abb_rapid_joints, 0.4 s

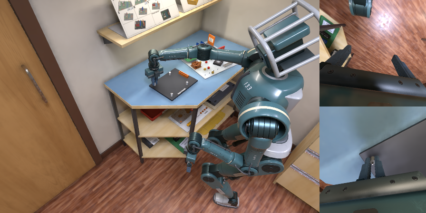R joints 84 13 -81 39 -100 90 67, 635 -166 835, 1 0 -100, -65 -76 0, 12. L joints -11 -2 1 126 -2 -115 -2, 290 229 670, 0 0 -100, 0 100 0, 110. Torso joints 303. Base. Camera 274 792 1697, 22 -65 -73, -95 -31 -2
T_ROB_R: MoveAbsJ [83.5,13.0,-80.9,39.3,-100.0,89.6,66.7], vmax, fine, tool0;
T_ROB_R: g_MoveTo 11.6;
T_ROB_L: MoveAbsJ [-11.2,-1.7,0.9,126.0,-1.6,-114.8,-1.9], vmax, fine, tool0;
T_ROB_L: g_MoveTo 110.0;
Set_torso [302.8];
Set_base [0.0,0.0,0.0];

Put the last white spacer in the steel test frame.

T_ROB_R: MoveAbsJ [83.4,13.0,-81.0,39.3,-100.0,89.4,66.7], vmax, fine, tool0;
T_ROB_R: g_MoveTo 26.6;
